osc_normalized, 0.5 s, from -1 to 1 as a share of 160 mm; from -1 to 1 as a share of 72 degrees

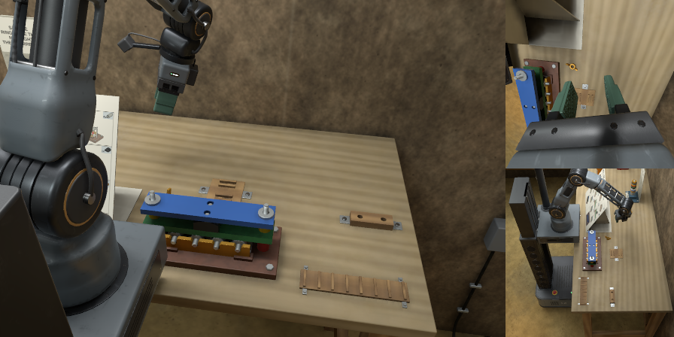R 460 -28 1064, -9 30 -95, 96 27 0, 46. Base. Camera -349 -308 1522, 80 9 -60, 13 -99 3

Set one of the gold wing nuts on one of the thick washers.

[0.462, 0.511, -0.071, -0.114, -0.022, -0.135, 0.03, 0.000, 0.000, 0.000]
